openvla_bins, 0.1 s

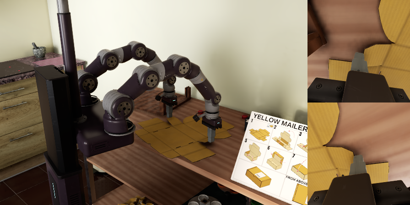R 288 184 1734, 3 93 36, 52 29 -80, 0. L 92 74 2035, 3 93 37, 52 30 -80, 0. Base. Camera 845, -3 -93 -36

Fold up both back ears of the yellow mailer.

129 134 130 128 128 128 0 128 134 131 128 128 128 0 128 128 128
